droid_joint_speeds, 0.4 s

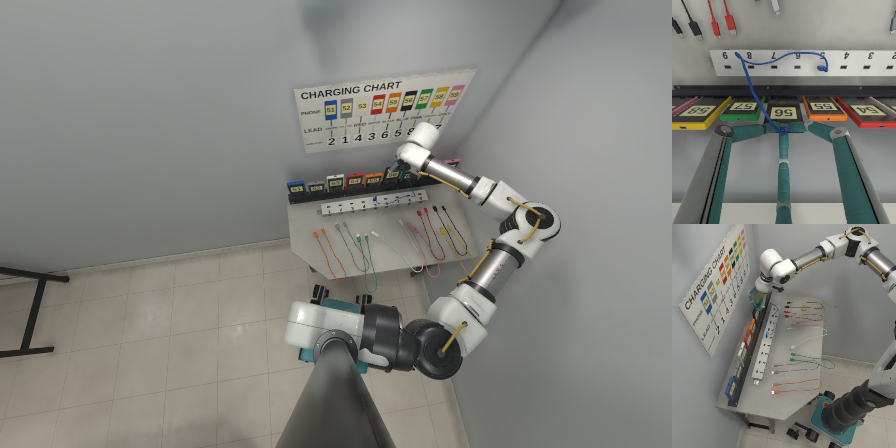R joints 96 38 -101 101 81 -70 -15, 676 -122 181, 27 10 -96, 15 98 14, 7, tips 0 -12 199, 9 7 200, -6 3 198. Torso joints 432. Base. Camera 39 4 1081, 35 7 -93, 20 -98 0

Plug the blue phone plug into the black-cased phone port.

[-0.13, 0.25, -0.03, 0.36, -0.68, 0.34, 0.36, 1.00, 0.000, 0.000, 0.000, 0.000, 0.000, 0.000, 0.000, 0.000, 0.000, 0.000, 0.000, 0.000, 0.000]
